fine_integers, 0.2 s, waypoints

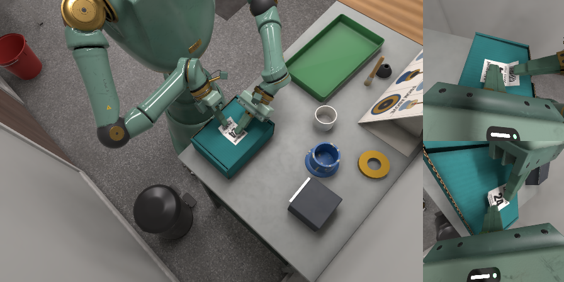R 381 -125 117, 65 -6 -76, 76 -3 65, 0. L 438 -113 115, -3 -83 -55, -100 4 0, 0. Base. Camera 757 -411 1053, -35 20 -91, 72 68 -13
38087,-12467,11749,18387,17537,6184,0,43846,-11298,11473,15885,-16546,8518,0,0,0,0

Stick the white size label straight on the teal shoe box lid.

38089,-12456,11757,18389,17549,6211,0,43897,-11289,11048,15891,-16544,8517,2,8,-1,2
